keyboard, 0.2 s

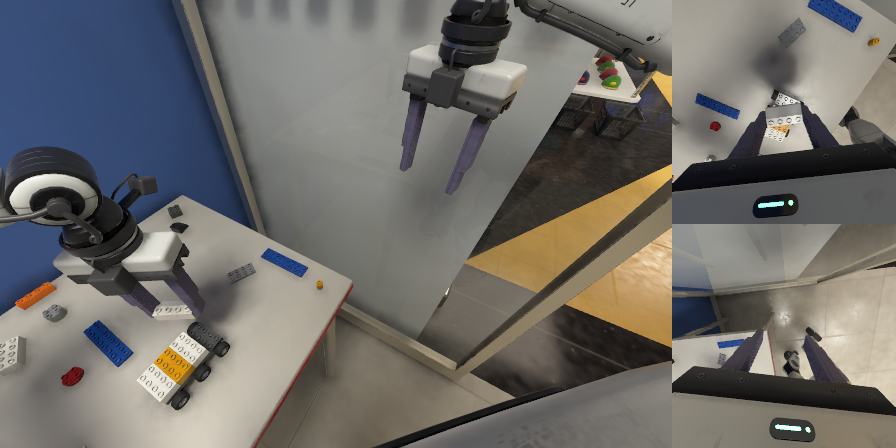R 153 257 354, 0 100 0, 71 0 -71, 76. L -271 420 199, 0 100 -1, 100 0 5, 63. Base. Head -15 47. Camera 565, 0 73 68, 100 0 0

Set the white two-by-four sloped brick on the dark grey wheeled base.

L> d6 f25 s2 e13 x10
